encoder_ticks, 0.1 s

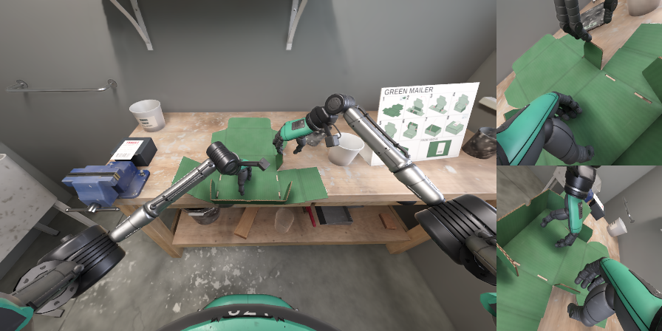R joints 51 36 -38 88 73 -76 -53, 558 -147 112, 23 -8 -97, 18 98 -4, 36, tips 15 21 124, 21 72 126, 4 72 125, -12 73 122, -27 75 109. L joints 38 22 -50 102 26 -80 41, 477 9 22, -13 -7 -99, -97 24 11, 60, tips 15 -9 125, 21 -84 125, 4 -83 125, -12 -85 122, -28 -87 109. Torso joints 325. Base. Head 0 43. Camera 105 0 503, 70 0 -72, 0 -100 0
2631,2455,1611,3047,2875,1178,1443,36,15,21,124,21,72,126,4,72,125,-12,73,122,-27,75,109,2480,2301,1480,3214,2345,1140,2518,60,15,-9,125,21,-84,125,4,-83,125,-12,-85,122,-28,-87,109,325,0,0,2048,2045,2536

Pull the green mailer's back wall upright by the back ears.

2656,2425,1579,3017,2854,1179,1370,36,15,21,124,21,73,125,4,72,125,-12,74,122,-28,75,109,2467,2299,1468,3185,2335,1171,2522,60,15,-9,125,21,-85,126,4,-85,125,-12,-85,121,-28,-87,109,325,0,0,2048,2045,2535
